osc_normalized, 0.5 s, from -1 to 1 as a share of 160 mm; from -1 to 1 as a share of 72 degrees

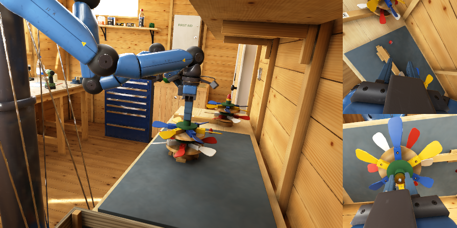R 551 148 188, 0 0 -100, -9 100 0, 28. L 505 371 254, 65 23 -73, 63 -69 34, 41. Base. Camera 660 -696 432, -20 94 -27, 97 22 8

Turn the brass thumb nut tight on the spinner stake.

[0.002, 0.005, 0.000, 0.000, 0.000, -0.828, 1.00, 0.000, 0.000, 0.000, 0.000, 0.000, 0.000, 0.13, 0.000, 0.000, 0.000]
